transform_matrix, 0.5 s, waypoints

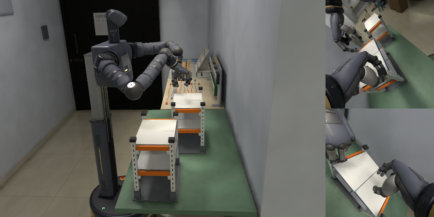R 512 -104 394, -1 1 -100, 87 50 0, 40, tips 15 19 124, 23 74 125, 6 75 125, -10 40 66, -21 39 60. L 434 51 349, 0 -1 -100, -15 99 -1, 22, tips 14 -27 124, 24 -64 125, 6 -64 126, -10 -43 56, -22 -41 51. Base. Camera 843 -1792 903, -24 90 -36, 97 25 -4
right matrix: -0.501 0.866 -0.008 0.512 0.866 0.501 0.010 -0.104 0.013 -0.002 -1.000 0.394; gripper: 0.040; thumb: 0.015 0.019 0.124; index: 0.023 0.074 0.125; middle: 0.006 0.075 0.125; ring: -0.010 0.040 0.066; little: -0.021 0.039 0.060
left matrix: -0.988 -0.151 -0.005 0.434 -0.151 0.988 -0.006 0.051 0.005 -0.005 -1.000 0.349; gripper: 0.022; thumb: 0.014 -0.027 0.124; index: 0.024 -0.064 0.125; middle: 0.006 -0.064 0.126; ring: -0.010 -0.043 0.056; little: -0.022 -0.041 0.051
base: 0.000 0.000 0.000

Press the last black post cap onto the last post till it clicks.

right middle: 0.007 0.074 0.125
left matrix: -0.988 -0.152 0.004 0.435 -0.152 0.988 -0.005 0.049 -0.003 -0.006 -1.000 0.341; gripper: 0.007; thumb: 0.016 -0.046 0.119; index: 0.023 -0.056 0.123; middle: 0.005 -0.055 0.122
